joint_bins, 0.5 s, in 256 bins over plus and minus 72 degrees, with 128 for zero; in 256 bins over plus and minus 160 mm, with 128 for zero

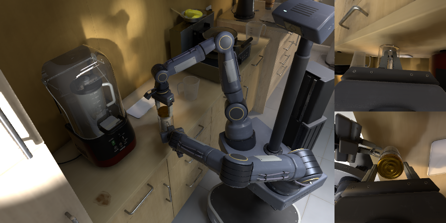R joints 35 4 24 98 -21 76 153, 382 -364 139, 0 1 -100, 35 -94 -1, 74. L joints -15 69 44 81 -15 27 -56, 393 -306 42, -16 -80 -58, 98 -19 -1, 12. Torso joints 398. Base. Camera 732 514 957, -29 -70 -66, -89 44 -8

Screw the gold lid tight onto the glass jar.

128 128 128 128 128 128 128 213 128 128 128 128 128 128 128 0 128 128 128 128
